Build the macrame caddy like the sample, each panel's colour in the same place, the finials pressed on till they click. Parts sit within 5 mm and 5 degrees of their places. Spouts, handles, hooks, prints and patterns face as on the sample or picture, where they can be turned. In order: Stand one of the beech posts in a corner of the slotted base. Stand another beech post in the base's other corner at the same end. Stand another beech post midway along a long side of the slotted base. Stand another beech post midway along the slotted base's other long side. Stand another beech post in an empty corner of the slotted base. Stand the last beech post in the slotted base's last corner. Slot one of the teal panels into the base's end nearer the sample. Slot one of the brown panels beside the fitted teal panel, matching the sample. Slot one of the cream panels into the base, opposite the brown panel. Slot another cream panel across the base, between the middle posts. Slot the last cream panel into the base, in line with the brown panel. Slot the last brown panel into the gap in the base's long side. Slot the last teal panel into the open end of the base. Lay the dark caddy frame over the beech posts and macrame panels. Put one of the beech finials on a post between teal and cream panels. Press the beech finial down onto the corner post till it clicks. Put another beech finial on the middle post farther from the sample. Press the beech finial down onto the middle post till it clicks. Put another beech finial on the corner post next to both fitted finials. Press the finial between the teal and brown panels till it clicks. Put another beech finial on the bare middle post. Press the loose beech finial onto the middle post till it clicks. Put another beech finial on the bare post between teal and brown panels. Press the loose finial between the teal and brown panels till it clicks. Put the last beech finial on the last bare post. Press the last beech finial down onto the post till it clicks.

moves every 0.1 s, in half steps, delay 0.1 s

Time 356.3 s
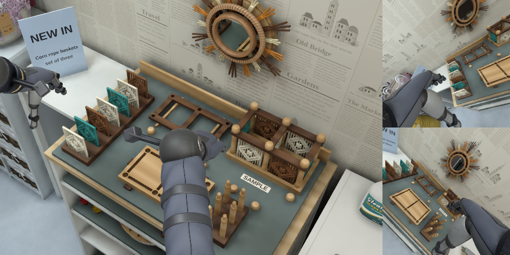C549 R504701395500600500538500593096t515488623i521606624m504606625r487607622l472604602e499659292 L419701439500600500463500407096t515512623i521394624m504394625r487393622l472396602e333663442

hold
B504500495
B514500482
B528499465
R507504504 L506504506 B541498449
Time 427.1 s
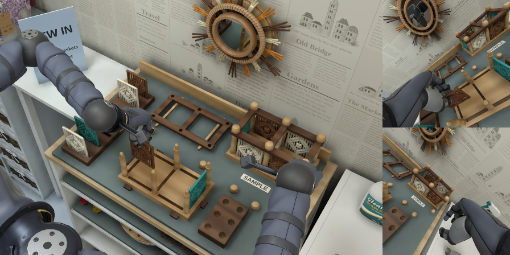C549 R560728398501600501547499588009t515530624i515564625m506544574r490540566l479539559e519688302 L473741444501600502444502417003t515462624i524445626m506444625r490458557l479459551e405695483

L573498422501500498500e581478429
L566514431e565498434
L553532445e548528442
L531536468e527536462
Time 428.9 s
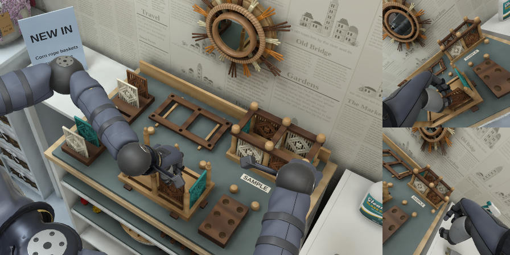C549 R560728398500600501547499588009t515530624i515564625m506544574r490540566l479539559e519688302 L491748420502600501445502416003t515462624i524445626m506444625r490457556l478458551e426698463

L497508497
L500508500
L499508502
L500512500
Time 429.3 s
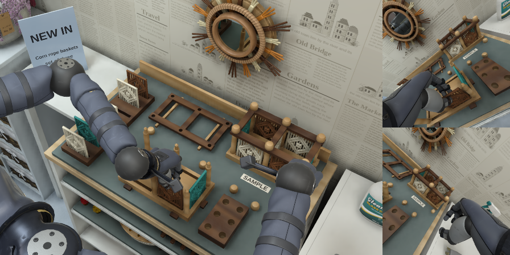C549 R560728398500600501547499588009t515530624i515564625m506544574r490540566l479539559e519688302 L490750419502600501445502416003t515462624i524445626m506444625r490457556l478458551e427699462

L500514500
L500516500i497508497m500507497
L500514500
L498510499
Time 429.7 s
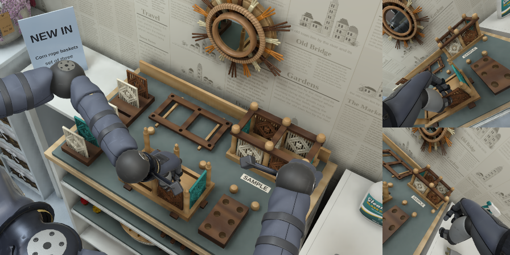C549 R560728398500600501547499588009t515530624i515564625m506544574r490540566l479539559e519688302 L490753419502600501445502416003t515462624i524445626m506444625r490457556l478458551e426700462

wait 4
Lt501493498i500504499m500504499
L499502502t501500500i500501500m500501500
Lt500502500i500498500m500498500
L500502500t500503500i499497500m500497500
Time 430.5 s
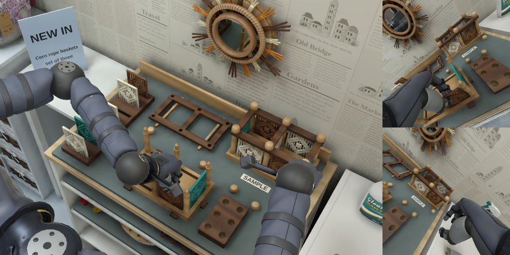C549 R560728398500600501547499588009t515530624i515564625m506544574r490540566l479539559e519688302 L490754419502600501445502416004t515463625i524444626m506444626r490457556l478458551e426701462

Lt500503500i500496500m500496500
L500498500t500506500i500493500m500493500r500501502l500501501
L500488500r500503503l501503503
L500474500r500502506l501502505
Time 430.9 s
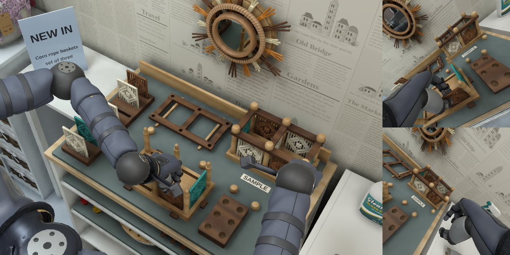C549 R560728398500600501547499588009t515530624i515564625m506544574r490540566l479539559e519688302 L490754419502600501445502416013t515467625i523440626m506439626r490458556l478459551e426701462

L497454503r500501504e503472503
L496440513r500500503l500500502e495464515
L485444541i501500500r500500502l500500502e478458537
L473458571r500500502e459446556
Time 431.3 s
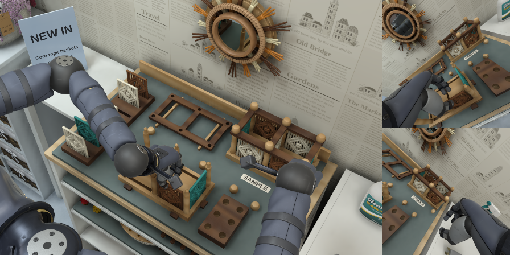C549 R560728398500600501547499588009t515530624i515564625m506544574r490540566l479539559e519687302 L490745420502600501445502416020t515471625i523436626m506435626r490460562l479461556e426696463

L467478592r500500502e440458569
L464494600r500500502l500500502e430480568
L464504600499500502500r500500502e423496566
L464504600499502502500r500500502e421496559
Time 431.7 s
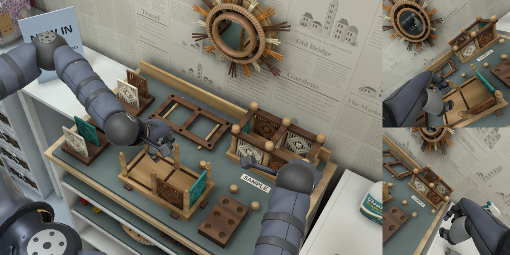C549 R560728398500600501547499588009t515530624i515564625m506544574r490540566l479539559e519688302 L483740438502600501445502416020t515471625i524436626m506435626r490460564l478461558e414689476

L464504600l501500501e416496555
L464502600e419496546
L464502600e413508542
L462504601
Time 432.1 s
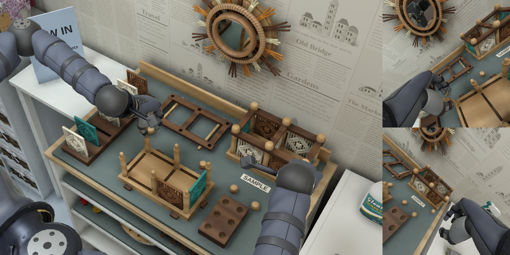C549 R560728398500600501547499588009t515530624i515564625m506544574r490540566l479539559e519687302 L475741459501600501444501417020t515471625i524436626m506435626r490460566l479461559e397688488

L462504601499500502500
L464502600
L464504600
L464504600500502500500e431496512
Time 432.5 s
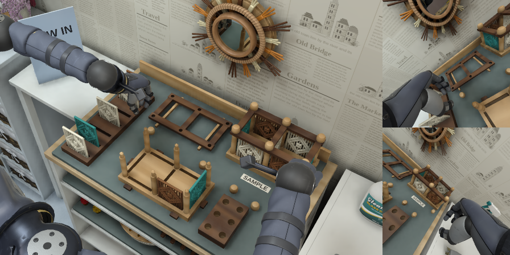C549 R560728398500600501547499588009t515530624i515564625m506544574r490540566l479539559e519688302 L467742480501600500444500417020t515471625i524436626m506435626r490460566l479461559e379689494

L464504600e434494509
L462506599e442498505
L465512590e449502503
L472518577502500501500
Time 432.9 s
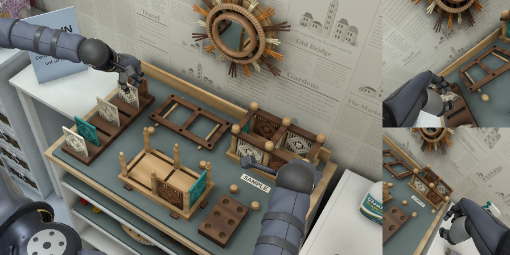C549 R560728398500600501547499588009t515530624i515564625m506544574r490540566l479539559e519687302 L459743501500600500443500418020t515471625i524436626m506435626r490460566l479461559e364689496

L482524549
L493524521
L498514506500500500500
hold
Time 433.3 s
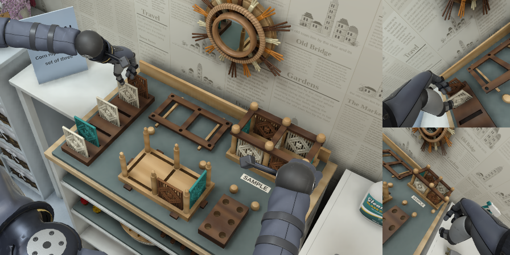C549 R560728398500600501547499588009t515530624i515564625m506544574r490540566l479539559e519688302 L455747512500600500443500418020t515471625i524436626m506435626r490460566l479461559e359691496

hold
hold
hold
L501508498
L501516498
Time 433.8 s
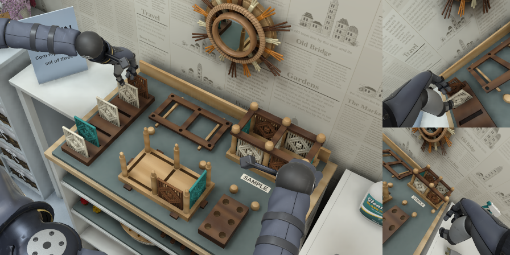C549 R560728398500600501547499588009t515530624i515564625m506544574r490540566l479539559e519687302 L454748513500600500443500418020t515471625i524436626m506435626r490460566l479461559e359691496

L501524498
L500526500t500495500i500506500m500505500
L500522500t500494500m500506500
L500514500t500494500i500507500m500506500
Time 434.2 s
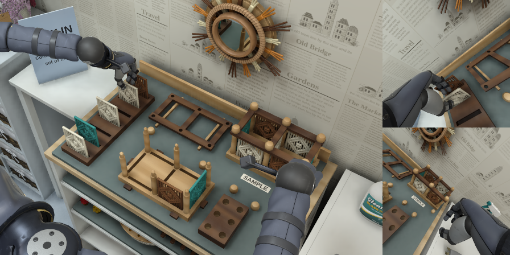C549 R560728398500600501547499588009t515530624i515564625m506544574r490540566l479539559e519687302 L455753512500600500443500418016t515469625i524438626m506438626r490460566l479461559e360693495

Lt500495500i500507500m500506500
Lt500495500i500507500m500506500
Lm500506499
Lt500497499i499504499m500502499
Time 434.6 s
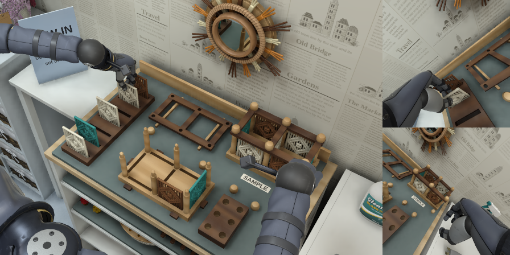C549 R560728398500600501547499588009t515530624i515564625m506544574r490540566l479539559e519687302 L455754512500600500443500418005t515465625i525445627m506444626r490460566l479461559e360694495

Lt501491497i498505498m500503498r500500499l500500499
L500498500t502486495i498507497m500504497r500500497l500500498
L500488500t502483494i498508497m500506497l501500497
L501474496t502485495r500500497
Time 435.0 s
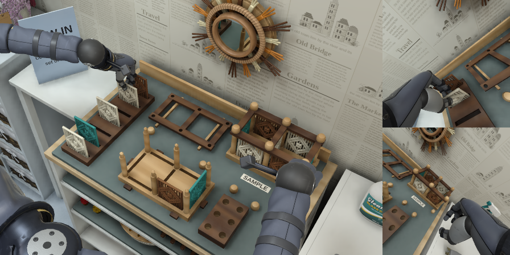C549 R560728398500600501547499588009t515530624i515564625m506544574r490540566l479539559e519688302 L455754512500600500443500418004t515464625i524446626m507445625r490460564l479461558e360694495

L509460486m499506497r500500497l501499497
L522454469r500500497e525476501
L543466444
L558482424r500500497l500500498
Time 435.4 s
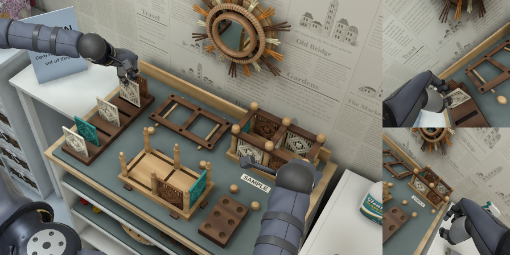C549 R560728398501600501547499588009t515530624i515564625m506544574r490540566l479539559e519688302 L458746508500600500443500418003t515463625i524446626m506445626r490460561l479460555e362691496

L567494412
L568498410503500499500e589502484
L566498410r500499498l500499498e591500478
L566498412e586500475
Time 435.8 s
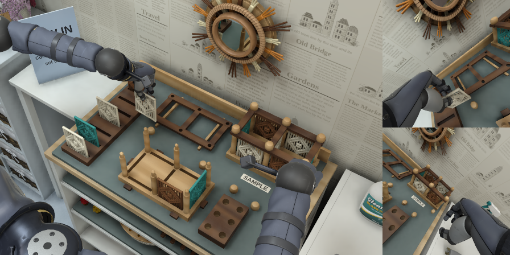C549 R560728398501600501547499588009t515530624i515564625m506544574r490540566l479539559e519688302 L472744490501600501443501418003t515463625i524446626m506445626r490460559l479460553e378691494

L566498412e590500467
L566498412r499499499l500499499
L566498412501500498500
L567496412
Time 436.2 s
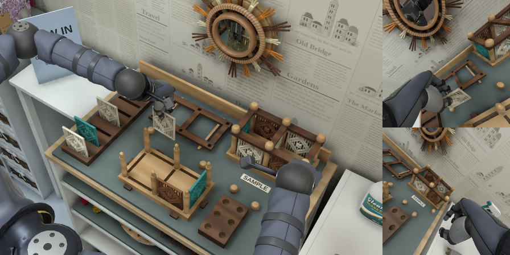C549 R560728398500600501547499588009t515530624i515564625m506544574r490540566l479539559e519688302 L487744471501600502443502418003t515463625i524446626m506445626r490459557l478459551e397691488

L566498412r500498499e583500442
L566500412503500499500e581496435
L561506419
L552512428
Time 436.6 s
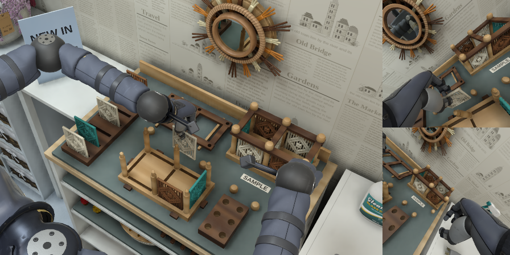C549 R560728398501600501547499588009t515530624i515564625m506544574r490540566l479539559e519688302 L501744453501600503443503418003t515463625i524446626m506445625r490457556l478458551e415691476

L533518454
L515522480
L503516497
hold
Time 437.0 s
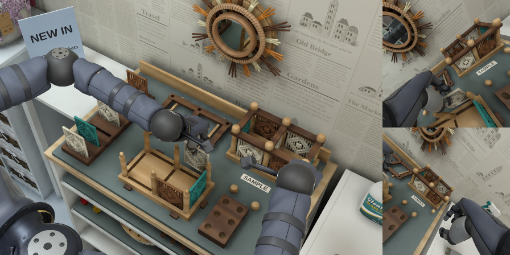C549 R560728398500600501547499588009t515530624i515564625m506544574r490540566l479539559e519688302 L508748445501600503444503418003t515463625i524446626m506445625r490457556l478458551e424694466

hold
hold
hold
hold
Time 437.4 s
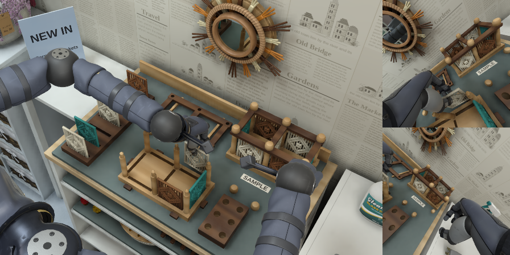C549 R560728398500600501547499588009t515530624i515564625m506544574r490540566l479539559e519688302 L508748445502600503443503418003t515463625i524446626m506445625r490457556l478458551e424694466

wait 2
L497500497498496499500
L493500496497492497500
L490502491497494497500
L489500488
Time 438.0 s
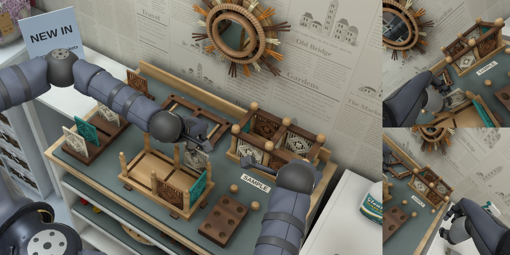C549 R560728398500600501547499588009t515530624i515564625m506544574r490540566l479539559e519688302 L507748444503600502446503416003t515463625i524446626m506445625r490457556l478458551e424695466

L488502484
L490502484
L493504489
L497506497
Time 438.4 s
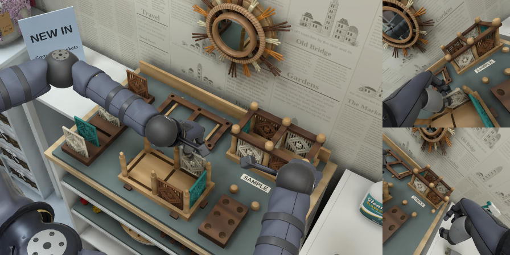C549 R560728398500600501547499588009t515530624i515564625m506544574r490540566l479539559e519688302 L505748441503600501447503416003t515463625i524446626m506445625r490457556l478458551e424696466

L500508500
L499510502
L500512500e503500497
L500514500
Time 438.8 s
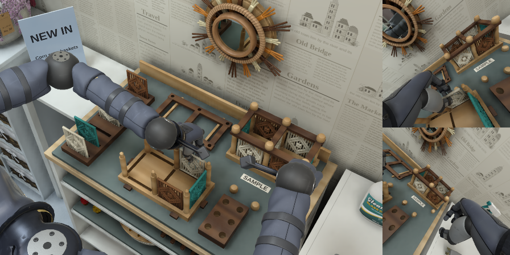C549 R560728398500600501547499588009t515530624i515564625m506544574r490540566l479539559e519688302 L505751441503600501447503416003t515463625i524446626m506445625r490457556l478458551e424697466

L500514500
L498514499e499520497
L500508500
L500504500
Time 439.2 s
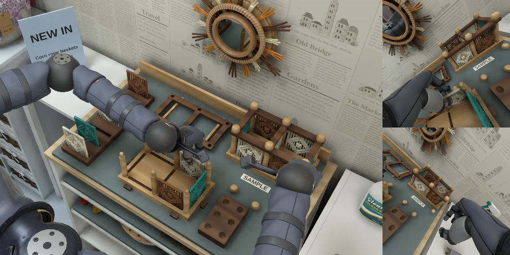C549 R560728398500600501547499588009t515530624i515564625m506544574r490540566l479539559e519688302 L505754441503600501447503416003t515463625i524446626m506445625r490457556l478458551e424698466

hold
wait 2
Lt501493498i499504499m500503499
L498502499t500499500i500501500m500501500
Lt500502500i500499500m500499500
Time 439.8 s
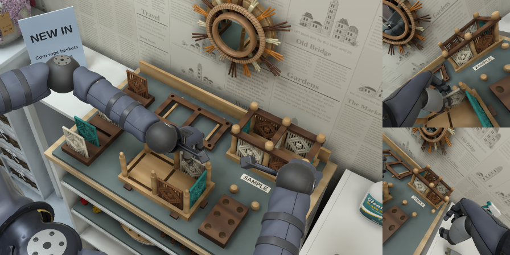C549 R560728398500600501547499588009t515530624i515564625m506544574r490540566l479539559e519688302 L505754441503600501447503416004t515464625i525445627m506444626r490457556l478458551e424699466

Lt500503500i500497500m500497500
Lt500503500i500495500m500496500
L499498502t500507499i499490499m500492499r500501502l500501501
L499488502t500505500r500500504l501503503
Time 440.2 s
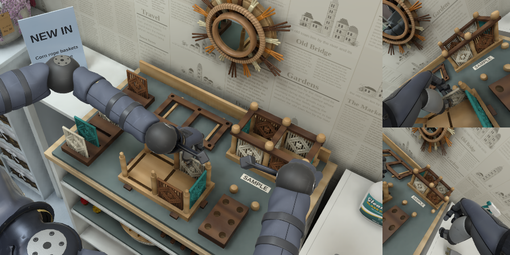C549 R560728398500600501547499588009t515530624i515564625m506544574r490540566l479539559e519688302 L505754441503600501447503416011t515467625i525442627m506441626r490457556l478458551e423699466

L500474500t500503500i499495499m500496500r500501503l500502505
L497456501r500502506
L489444503499500502500l500500502
L461446511502500507500r500500503l500499503
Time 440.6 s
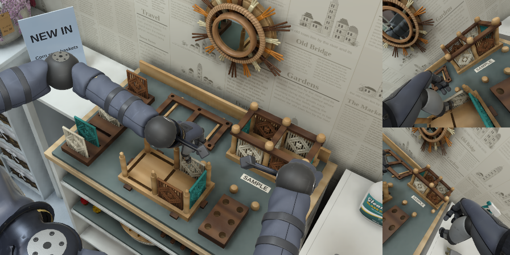C549 R560728398500600501547499588009t515530624i515564625m506544574r490540566l479539559e519688302 L504747441503600501446503416021t515471625i523435625m506436626r490459562l478461555e423697466

L431456520505500510500r500500502e469472538
L411476524507500511500r500500502l500500503e458478546
L402494526508500513500e451486548
L399504527508502515500r500500502e450478545
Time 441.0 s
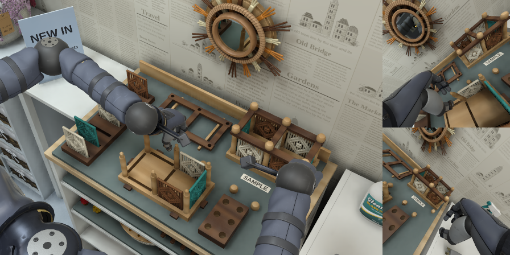C549 R560728398500600501547499588009t515530624i515564625m506544574r490540566l479539559e519688302 L489740445497600505446502416021t515471625i523435625m506436626r490459565l478460558e417692473

L401506528508502515500l501500501e451460541
L401506528508500515500e451442537
L399506527508500515500e453430529
L399506527508502515500e453430523
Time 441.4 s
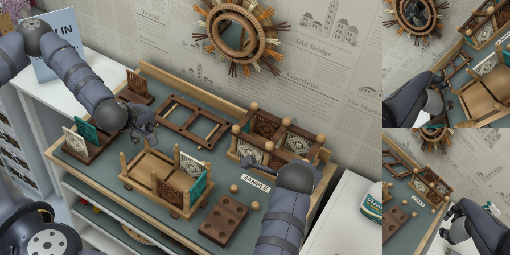C549 R560728398500600501547499588009t515530624i515564625m506544574r490540566l479539559e519688302 L468741450487599511445502416021t515471625i523435625m506436626r490459566l479461560e407684482

L399506527508502515500e452442520
L399506527508500515500e450450520
L399506527508500515500e451454516
L399506527508500515500e446468519
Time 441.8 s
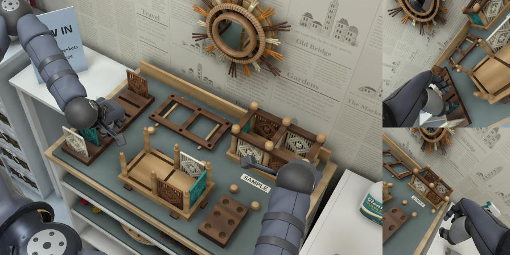C549 R560728398500600501547499588009t515530624i515564625m506544574r490540566l479539559e519688302 L446742456478596517444501417021t515471625i523435625m506436626r490459566l479461560e396671487

L402506526508500513500e446488519
L411514524507500513500e448500519
L424520520505500512500e457506516
L452524514504500508500
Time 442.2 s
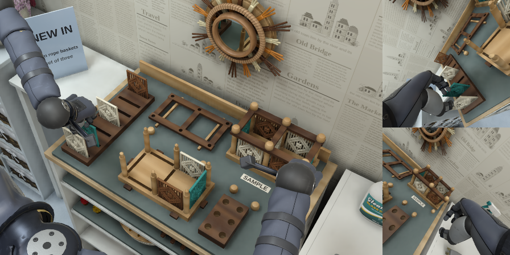C549 R560728398500600501547499588009t515530624i515564625m506544574r490540566l479539559e519688302 L426744461469593521444500417021t515471625i523435625m506436626r490459566l479461560e385668490

L479522506
L496514501501500503500
hold
hold
